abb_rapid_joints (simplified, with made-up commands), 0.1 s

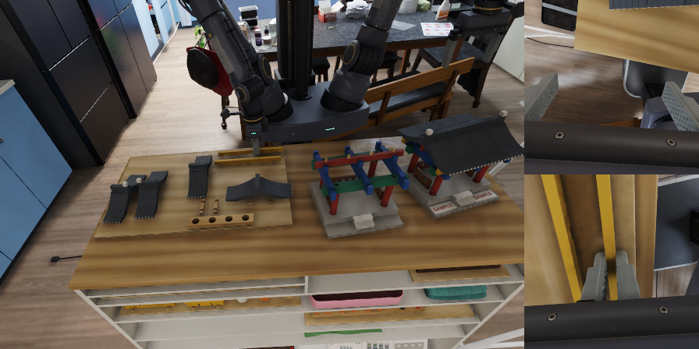R joints 19 13 17 143 -48 33 137, 263 -229 28, 0 0 -100, -99 12 0, 9. L joints 1 -5 -10 94 -20 87 -10, 340 371 287, 0 0 -100, 0 -100 0, 110. Torso joints 540. Base. Camera 1066 -274 650, -73 5 -68, 14 99 -8
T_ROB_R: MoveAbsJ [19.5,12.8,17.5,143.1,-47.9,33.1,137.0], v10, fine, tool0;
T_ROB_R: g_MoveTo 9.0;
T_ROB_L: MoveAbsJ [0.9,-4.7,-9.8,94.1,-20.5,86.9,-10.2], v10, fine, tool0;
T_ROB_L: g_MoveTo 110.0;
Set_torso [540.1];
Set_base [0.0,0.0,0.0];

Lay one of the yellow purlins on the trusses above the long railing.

T_ROB_R: MoveAbsJ [19.1,8.5,20.5,141.3,-39.6,37.9,131.2], v200, fine, tool0;
T_ROB_R: g_MoveTo 0.0;
